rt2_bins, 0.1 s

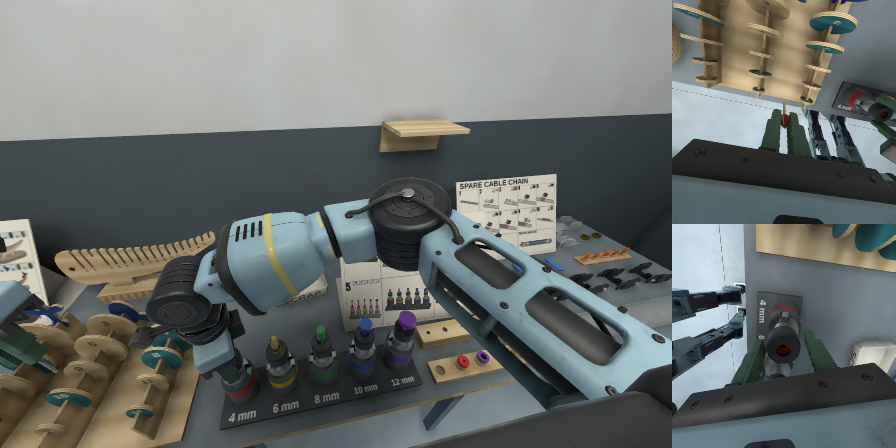R 332 147 149, 1 -1 -100, 94 34 1, 54. L 329 387 274, 0 1 -100, -1 -100 -1, 10. Base. Head -10 36. Camera 104 -16 605, 80 -15 -58, -18 -98 0

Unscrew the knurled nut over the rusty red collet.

0 128 128 128 130 128 127 223 128 128 128 128 128 128 255 128 128 128 128 128
